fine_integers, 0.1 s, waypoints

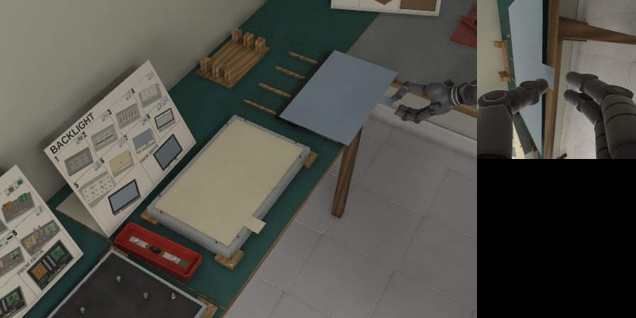R 765 -741 29, 82 1 -57, -57 -1 -82, 24, tips 0 -24 177, 15 23 179, -15 23 178. Base. Camera 441 742 1304, 37 -57 -74, -84 -54 0
76465,-74063,2856,-16512,16314,-8550,2447,0,-2411,17677,1517,2300,17852,-1517,2272,17785,0,0,0

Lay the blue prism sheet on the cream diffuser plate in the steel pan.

77520,-74186,2598,-16466,16336,-8639,2442,0,-2410,17683,1517,2340,17841,-1517,2237,17795,-3,0,-7
